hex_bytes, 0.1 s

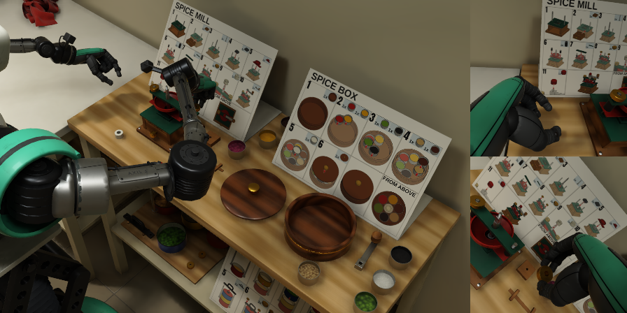R -110 1050 1192, -1 100 -1, 40 2 92, 20, tips 15 29 124, 23 65 125, 6 63 125, -10 42 56, -22 42 51. L -374 1103 1388, 60 74 -31, -47 2 -88, 15, tips 15 -26 124, 15 -69 125, 7 -43 74, -10 -41 66, -21 -39 59. Base. Camera 1231, 0 72 69, 100 0 0

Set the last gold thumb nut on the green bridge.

8D586D82E8008037DDF33800800800800800800800800800800800800800800800800800800800800800D81800800800800800800800800800800800800800800800800800800
